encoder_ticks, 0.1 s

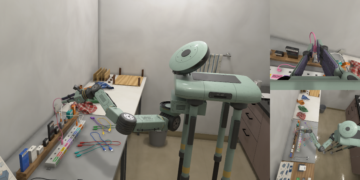R joints -54 101 75 106 -50 -60 100, 914 -28 1098, 92 -9 -39, 4 -95 31, 11. Torso joints 618. Base. Camera 281 1556 1734, 10 -94 -31, -99 -12 4
1438,3198,2899,3256,1478,1368,3184,11,618,0,0,2048

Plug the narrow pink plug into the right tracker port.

1461,3146,2973,3241,1674,1413,3152,0,618,0,0,2048
